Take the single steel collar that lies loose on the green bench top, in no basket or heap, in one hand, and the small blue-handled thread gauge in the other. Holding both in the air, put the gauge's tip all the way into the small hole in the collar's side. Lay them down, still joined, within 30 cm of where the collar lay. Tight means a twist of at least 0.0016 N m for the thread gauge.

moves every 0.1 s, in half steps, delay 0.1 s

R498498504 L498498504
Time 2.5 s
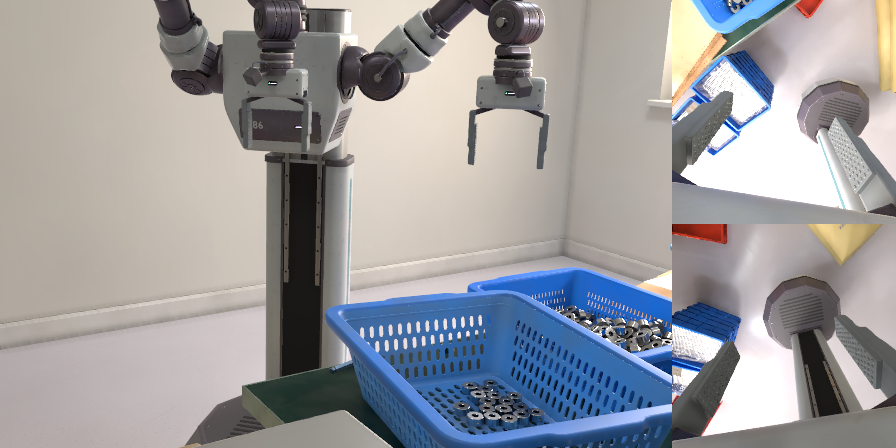C514 R470559624500600500402500522104e411466628 L572558587500600500403500522104e580463646

hold
L503498503
R499500502 L507496503497498501500
L513496506495498502500
L518496508492498503500
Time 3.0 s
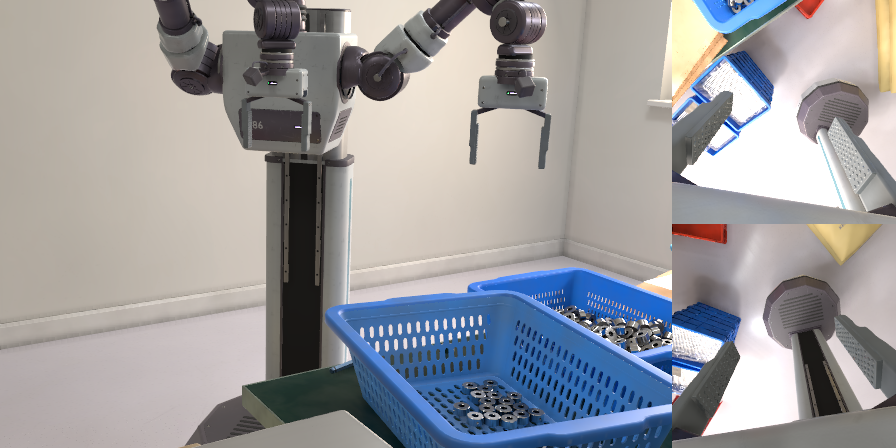C514 R470559624500600500402500522104e411466628 L573558588499600499402500522104e581463647

L522496510489496504500
L526498509489496506500
L528502510488496508500
L528504510488496508500
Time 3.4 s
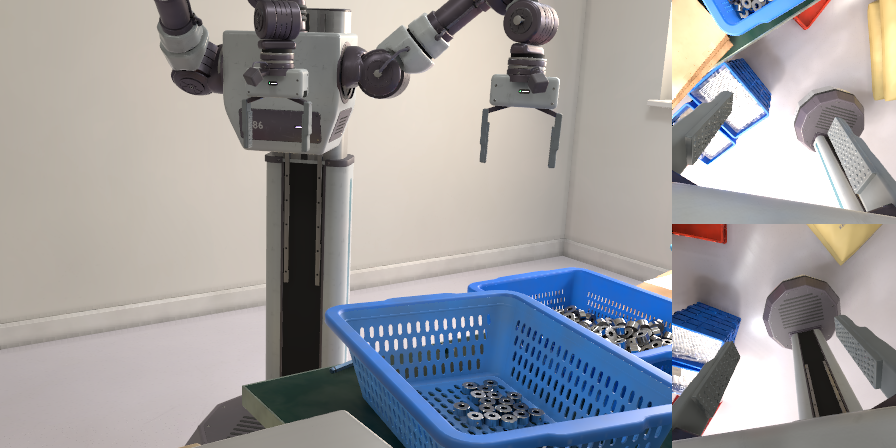C514 R470559624500600500402500522104e411467628 L578558589496600492402497520104e586466654

L526508511485496509500e542542544
L524514510484498511500e545552546
L520520509484498511500e544558543
L514524504484500511500e540562537
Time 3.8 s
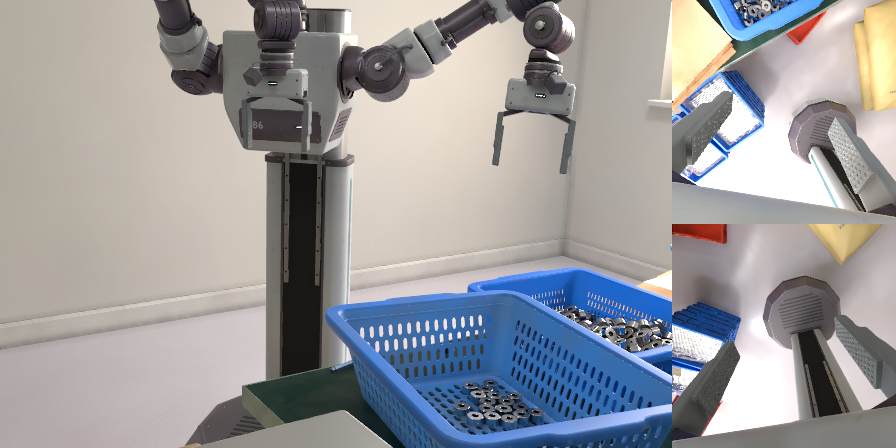C514 R470559624500600500402500522104e411467628 L584560591489598482402492518104e594474664

L504528500484502512500e539568530
L495532496484504512500e537574525
L487534490484508512500e535578515
L479534482484510511500e531580505
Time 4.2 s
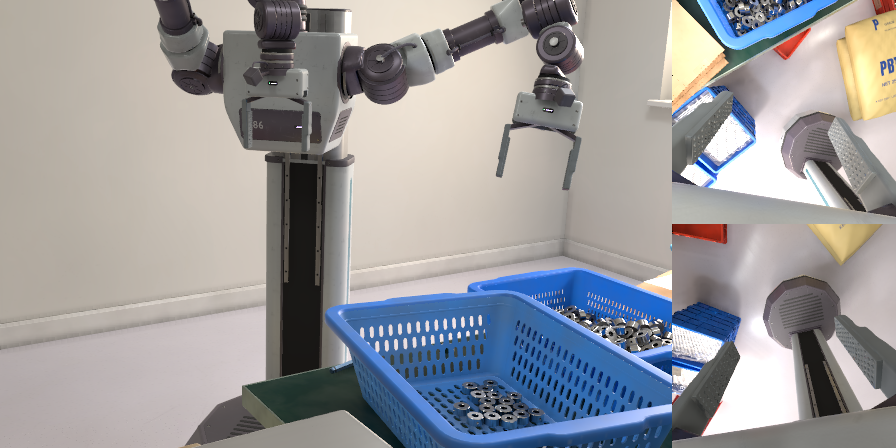C514 R470559624500600500402500522104e411467628 L584567590480594471403486521104e602488671

L469530476484512511500e526578496
L461528470483514508500e522578490
L454522465483516508500e518576479
L449518462482518505500e514574473
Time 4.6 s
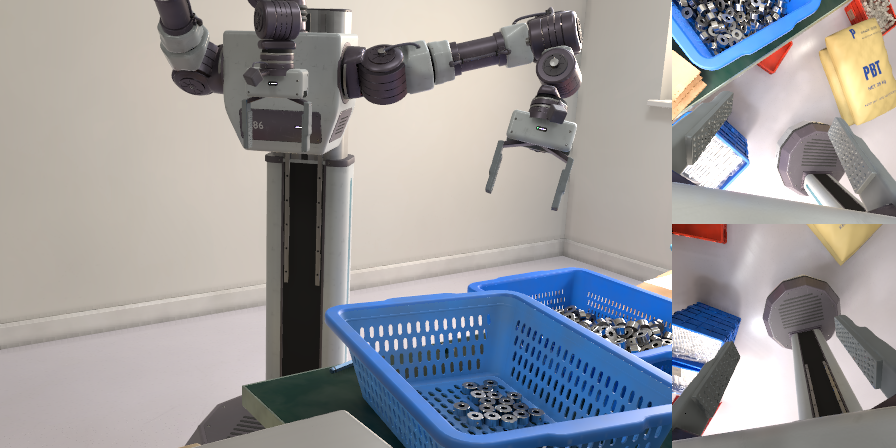C514 R470559624500600500402500522104e411467628 L579573585472589464406482530104e607503672

L446510459483518504500e508560466
L444504458484520502500e504550460
L444498458483520499500e502544460
L444492458483520499500e498538455
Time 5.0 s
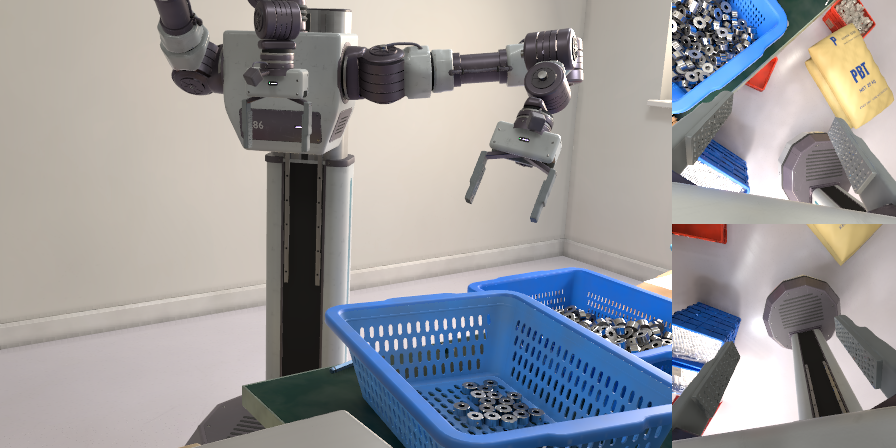C514 R470559624500600500402500522104e411467628 L568576575463583458412484546104e609516666

L447488461484520497500e495526456
L451484463485518495500e498522455
L456482470485516494500e493516460
L460478472485514494500e495510463
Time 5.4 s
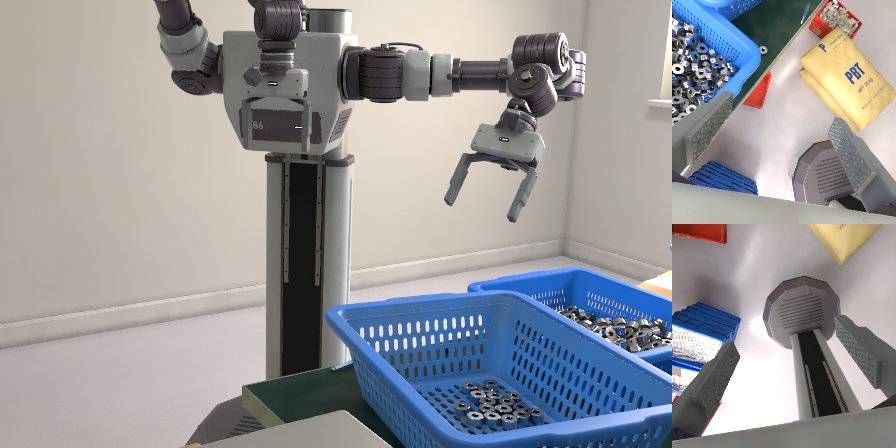C514 R470559624500600500402500522104e411467628 L558574567459579454419492558104e609522657

L467480477489514495500
L472482479489510495500
L479484484492508494500
L482486490493506495500
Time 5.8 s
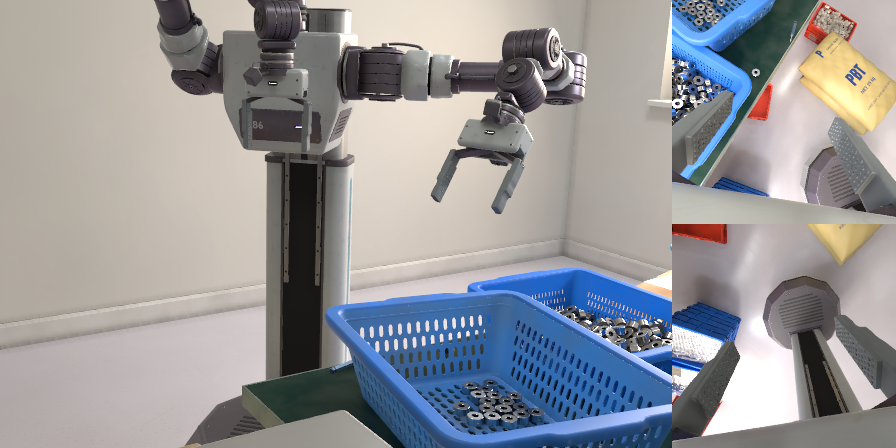C514 R470559624500600500402500522104e411467628 L551570562459577452424500565104e607523651

L487488494495506498500
L493494497
L496496500
hold
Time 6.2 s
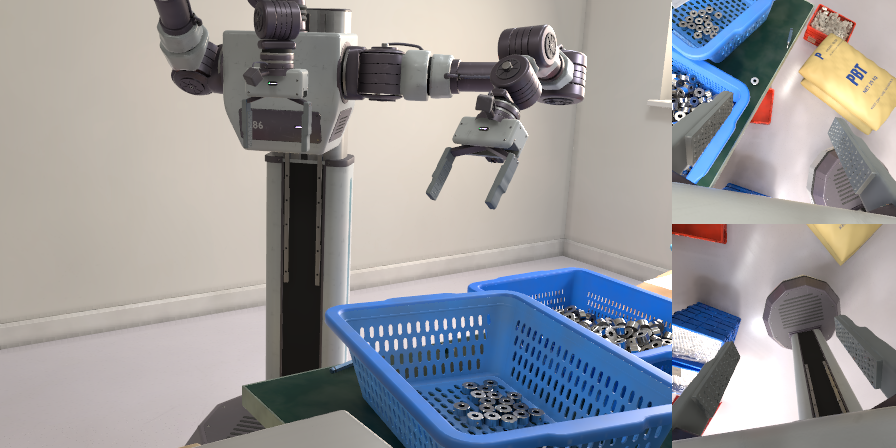C514 R470559624500600500402500522104e411467628 L549569560458576451427503568104e607523649

hold
hold
hold
L498496504
L498496505
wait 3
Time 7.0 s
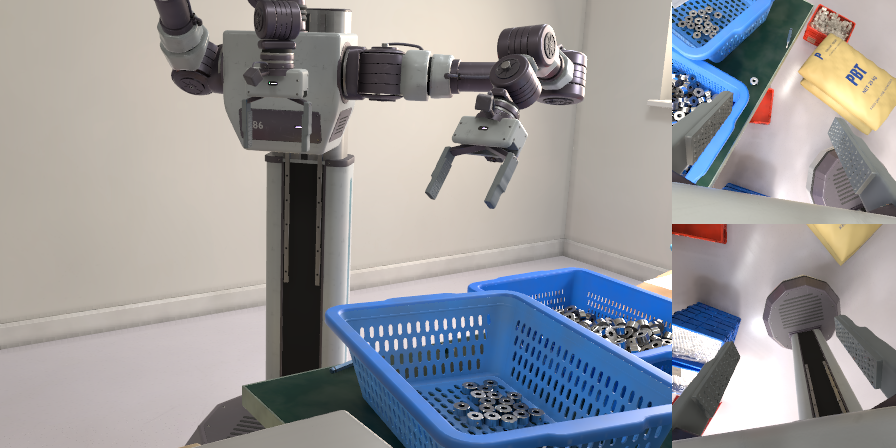C514 R470559624500600500402500522104e411467628 L549568561458576451426503568104e607523649

R500504491496504494460 L493504495500500500460
R502510475490508487460 L484512486500500500460
R505522450485514474460 L471524472500500500460
R510534423479522463460 L458536457500500500460
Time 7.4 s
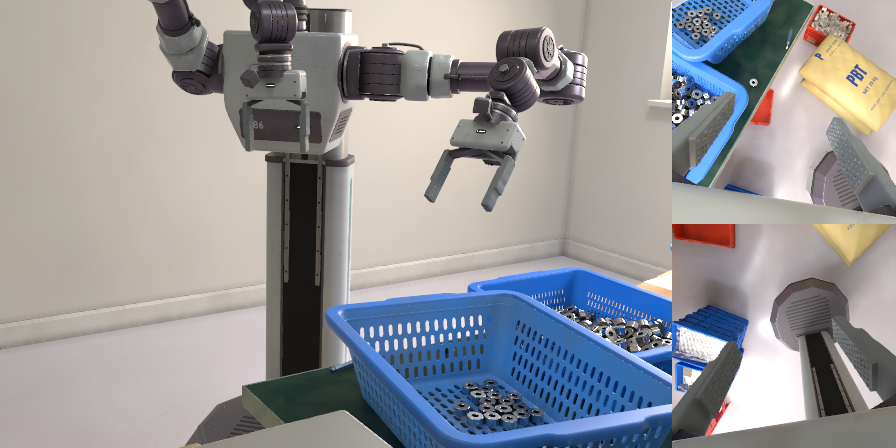C514 R471560620506600496403507525094e409468627 L547570559458576451426503568096e606523647

R513544396474528449460 L445552441501500498460
R517548381474530440460 L437562429499500497460
R519550373474530434460 L433566425498498499460
R518548370476530430460e386666485 L433566425498498499460e451506413
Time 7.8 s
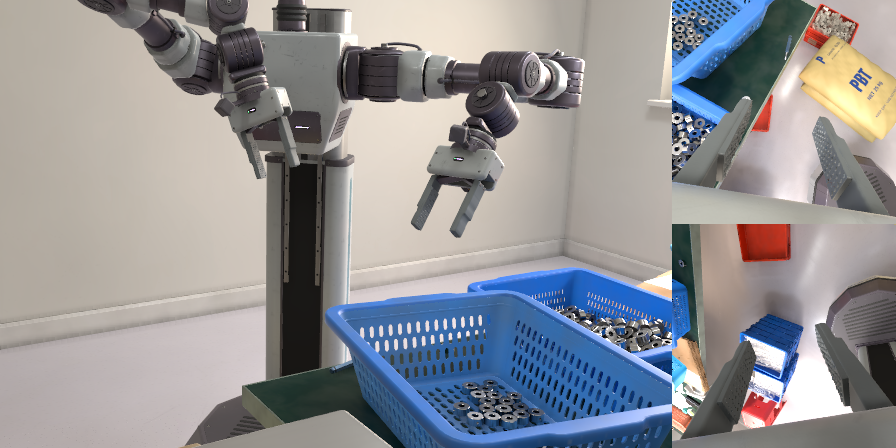C514 R474569599537590477419544538058e392484621 L537581546459577451427504568060e601524633

R518546370478528429468 L434566427500500500461
R515542376482526431500 L437560429498500499500
R511536389486522437500 L444558438
R511530404487516444500e473632521 L452552446
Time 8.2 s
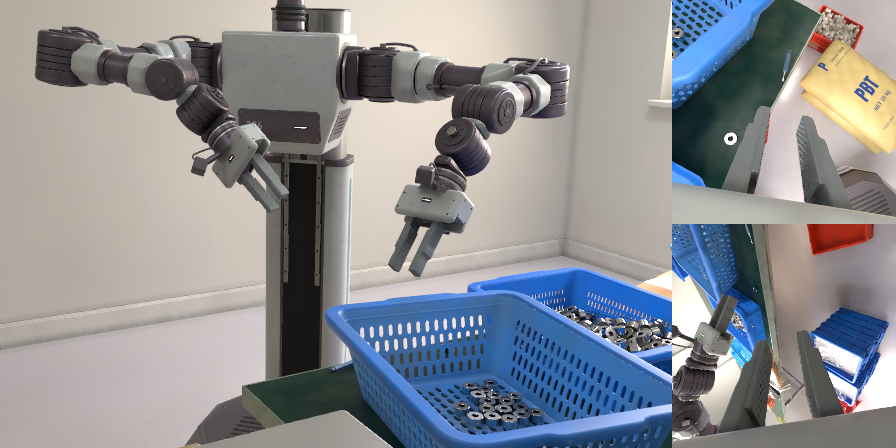C514 R478579574567561458456579543023e372518620 L524595531459577451426503568024e591527617

R514524414489512451500e505568502 L457546453
R524526410490510452500e535550485 L456554450
R534526403490510452500e561566474 L451562443
R541524416492506459500e576568472 L453562449
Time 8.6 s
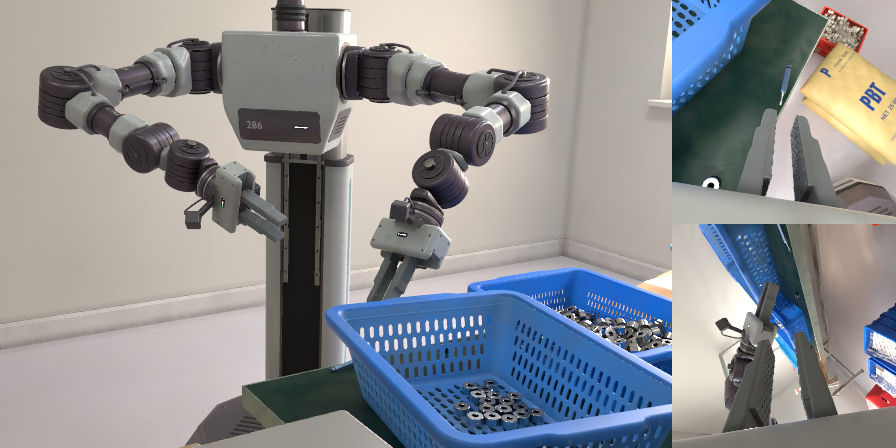C514 R482585555579533449488591541022e372536621 L515606520459577451426504568017e580532606

R547516438493504471500e577550473 L461554459
R542504464496502485500e565524476 L476534476
R532500481e547508481 L485520489
R516496494e524500491 L493506495
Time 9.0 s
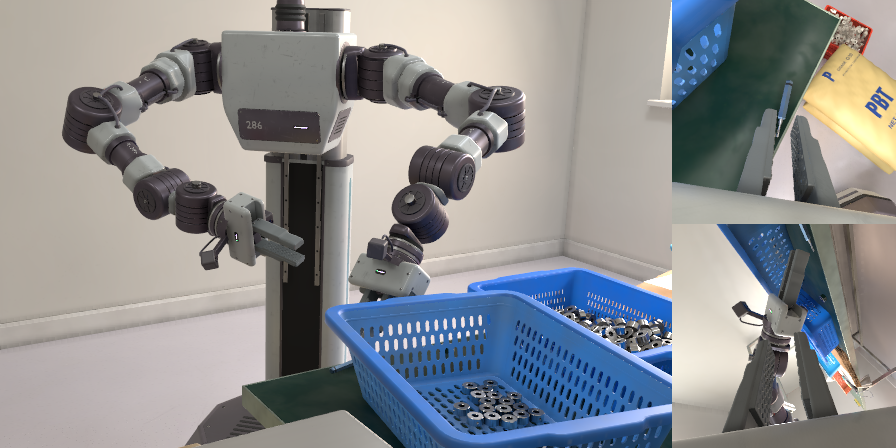C514 R490589543582519446504592538022e385546616 L508616512459577451426503568017e568538598

Re513502495
hold
L498498504
hold
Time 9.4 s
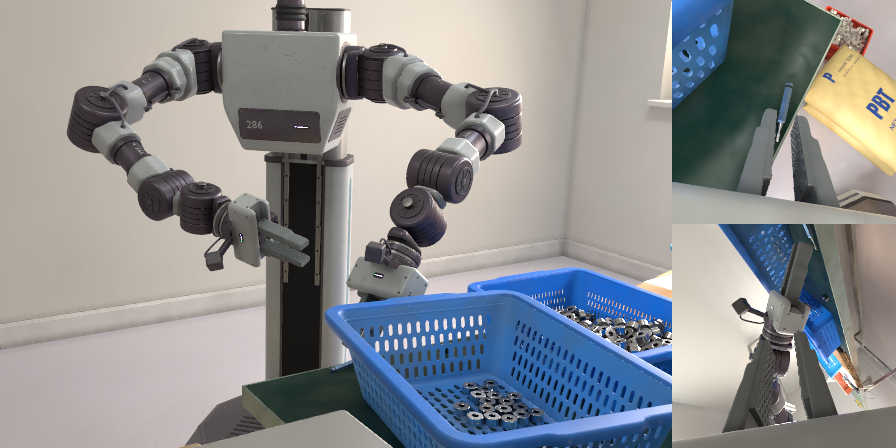C514 R492588542582518446505592538022e388545615 L507617511459577451426504567017e567539597

hold
L499496502
R498496504 L499496502
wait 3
L500498500
L496502498
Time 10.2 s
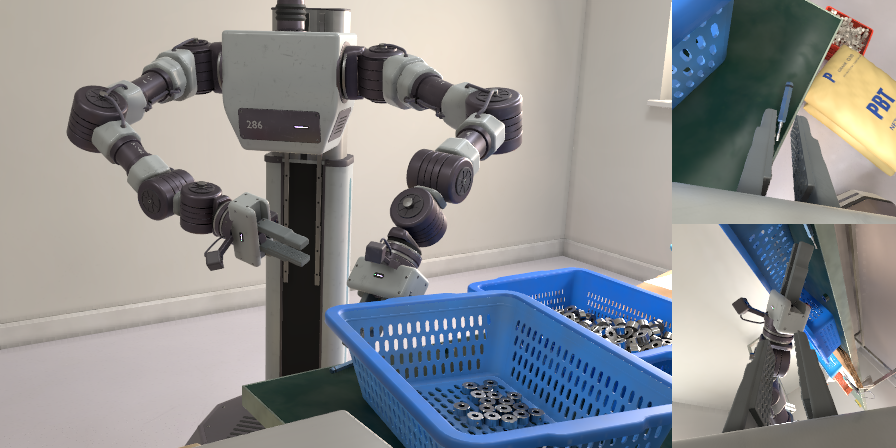C514 R492588542582518446505592538022e388545615 L507617511459577451426504567017e567539597

L495506496499502502500
L493506497
L495506496
L493506497
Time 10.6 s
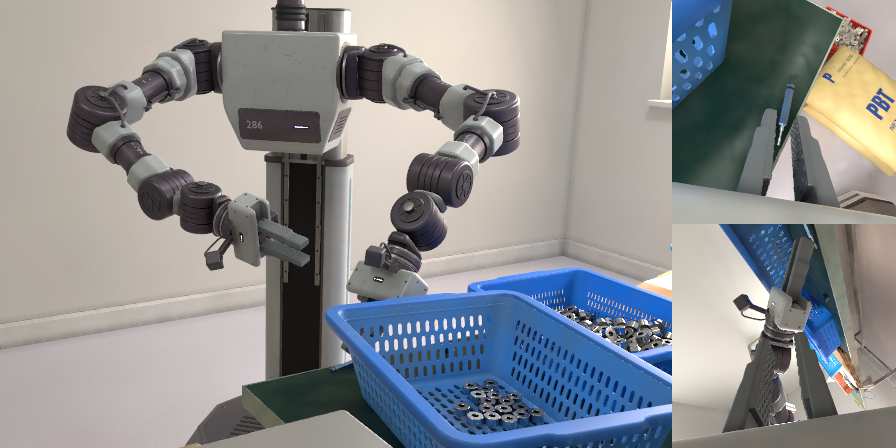C514 R492588542582518446505592538022e388545615 L507618510458576451427503568017e566540597

L493506497
L493506497
L495508498
L495508498
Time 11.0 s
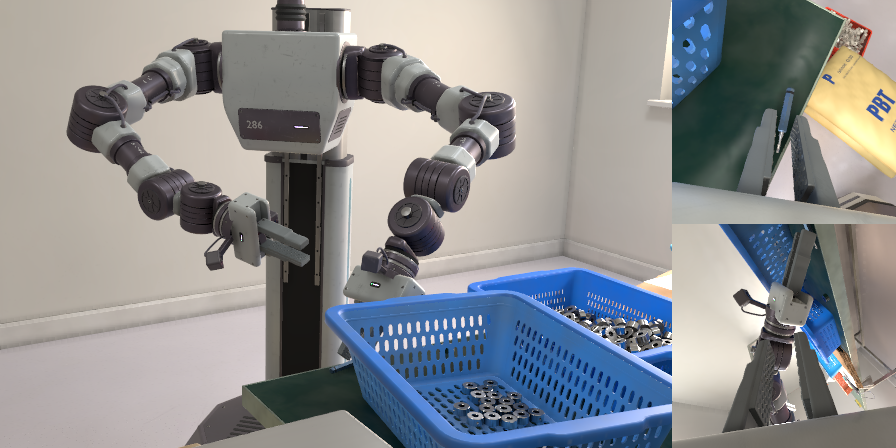C514 R492588542582518446505592538022e388545615 L506620509458576451427503568017e564541596

L499498502
hold
hold
hold
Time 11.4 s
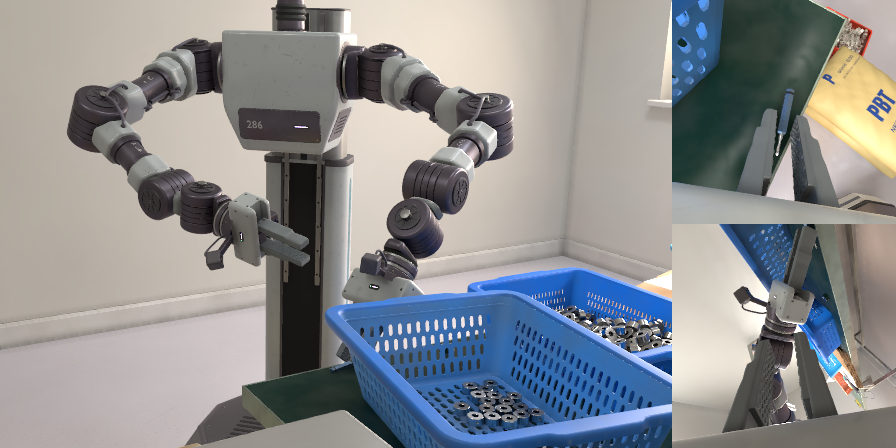C514 R492588542582518446505592538022e388545615 L505621509458576451427503568017e563542595

L499498502
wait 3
L499500502500502500483
hold
hold
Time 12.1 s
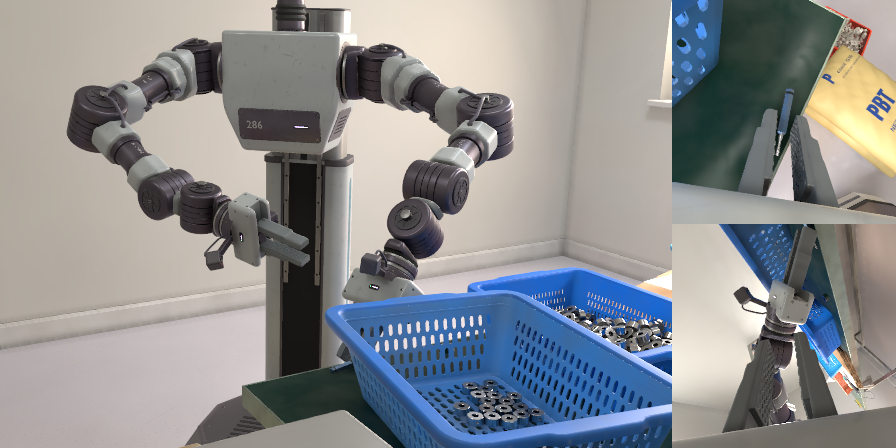C514 R492588542582518446505592538022e388545615 L505621509458576451427503568016e563542595

L499500502
hold
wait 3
L499494502
L499486502
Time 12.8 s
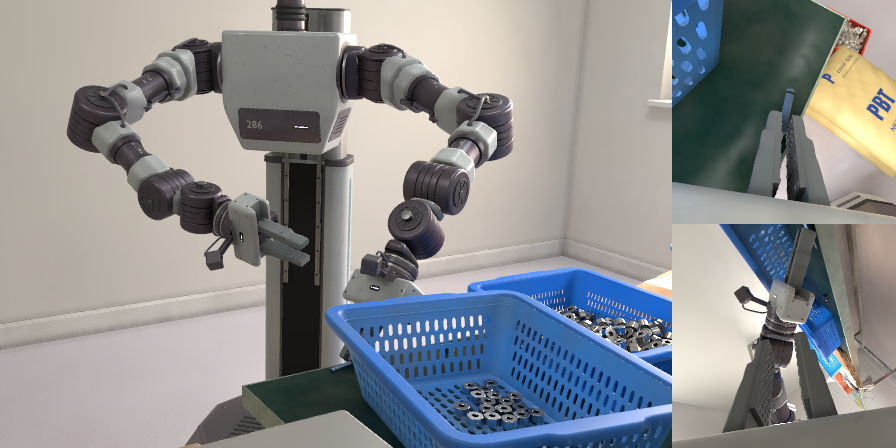C514 R492588542582518446505592538022e388545614 L505621509457576451427503569008e563542595

L498472504
L498460504498502499500
L497446507496512498500
L493438512492528499500
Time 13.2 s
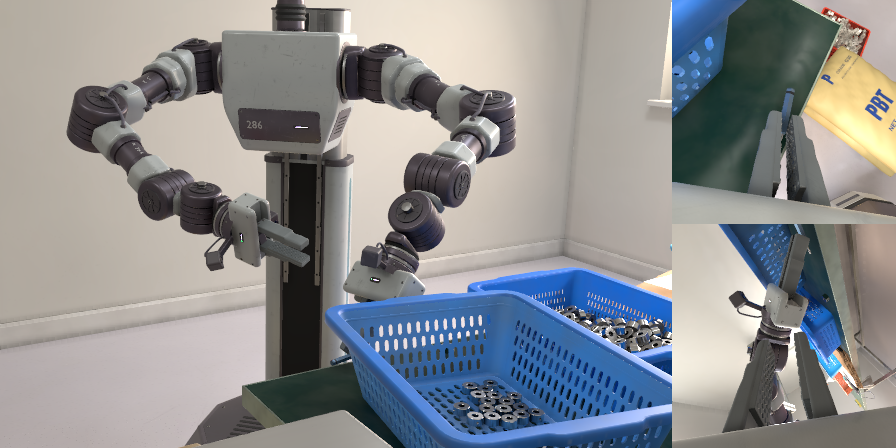C514 R492588542582518446505592538022e388545614 L506617509457576451428503569008e564540596

L490434524486548498500
L488436538481564498500
L484442552473574501500
L482450562470576504500
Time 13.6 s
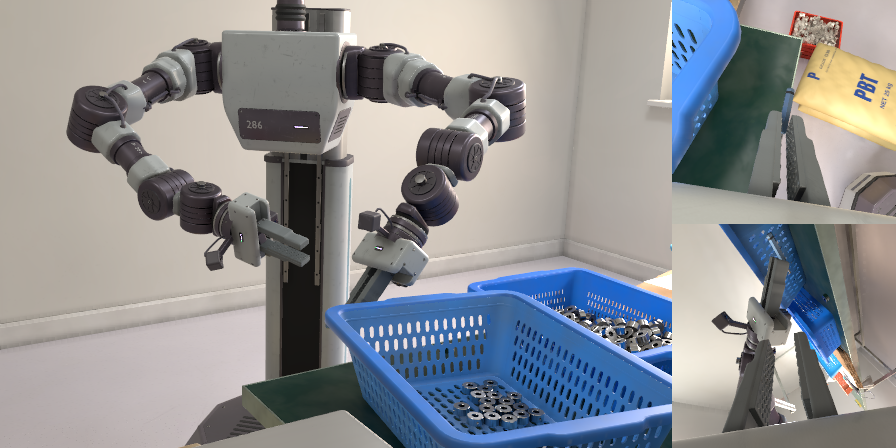C514 R492588542582518446505592538022e388545615 L504605513445573459451511586008e569533597

L480460570464576508500e522484514
L479466574460574511500e520490515
L476470575459572515500
L471470572457568518500
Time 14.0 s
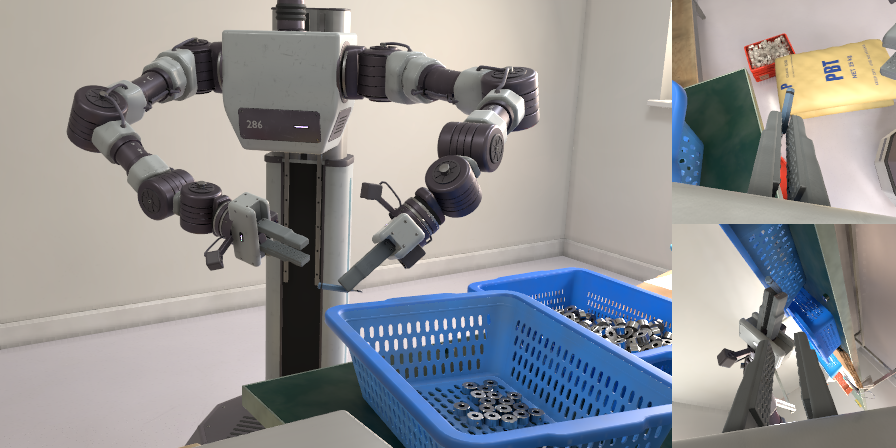C514 R492588542582518446505592538022e388545615 L500596525425562477498533594008e575530601

L466474564462558518500
L463480556467544516500
L464484543477530512500
L469488530486516507500
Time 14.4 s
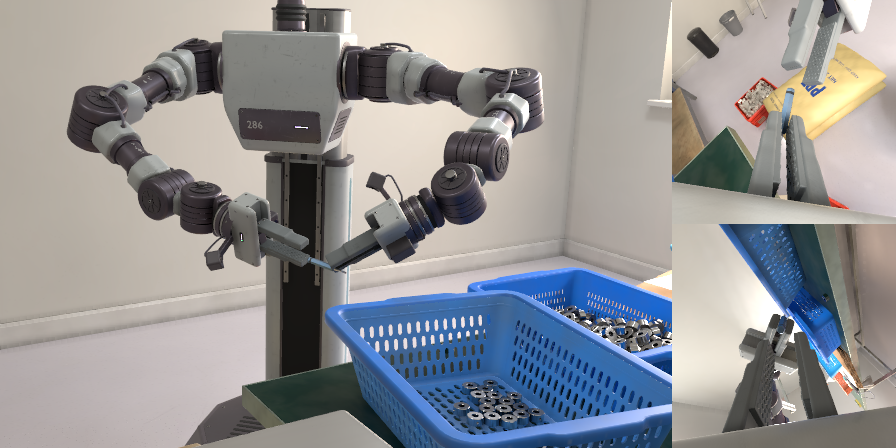C514 R492588542582518446505592538022e388545615 L494592538413549495528558576008e576531602

L477492518494508504500
L484496511
L492496508
hold
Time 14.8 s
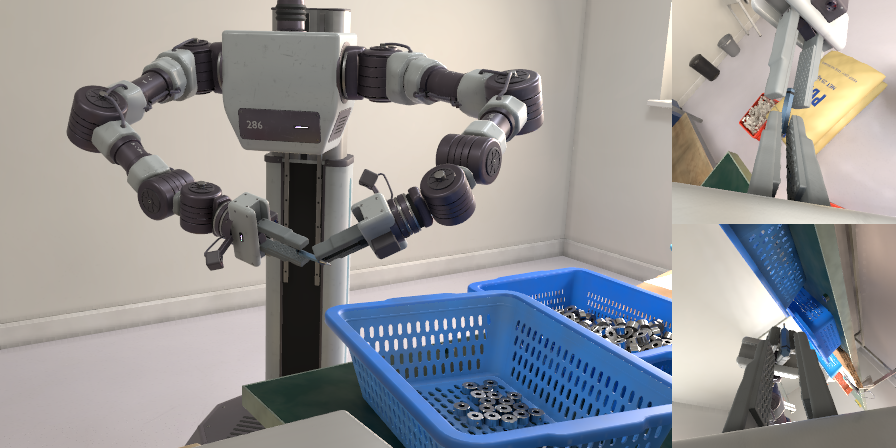C514 R492588542582518446505592538022e388545615 L489590542411546499532564570008e576532602

hold
hold
R502498501501502498500
R504500500502502496478
